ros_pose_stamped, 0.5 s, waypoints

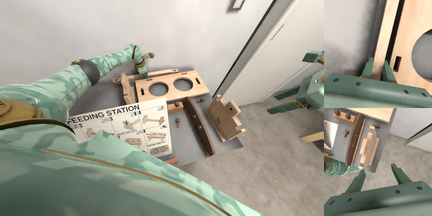R 495 -242 261, 10 26 -96, 95 -32 1, 74. L 635 395 44, 31 -7 -95, -76 -62 -20, 26. Base. Camera 123 29 575, 48 23 -84, 43 -90 0
right_pose: {position: {x: 0.4947, y: -0.2421, z: 0.2612}, orientation: {x: -0.805, y: -0.577, z: -0.118, w: 0.078}}
right_gripper: {position: 0.0739}
left_pose: {position: {x: 0.6352, y: 0.3947, z: 0.0442}, orientation: {x: -0.885, y: 0.436, z: -0.157, w: 0.038}}
left_gripper: {position: 0.0257}
base: {forward: 0.0000, left: 0.0000, turn_left: 0.000}

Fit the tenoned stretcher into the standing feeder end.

right_pose: {position: {x: 0.4950, y: -0.2417, z: 0.2611}, orientation: {x: -0.805, y: -0.577, z: -0.118, w: 0.078}}
left_pose: {position: {x: 0.6320, y: 0.3921, z: 0.0638}, orientation: {x: -0.885, y: 0.436, z: -0.158, w: 0.040}}
left_gripper: {position: 0.0000}
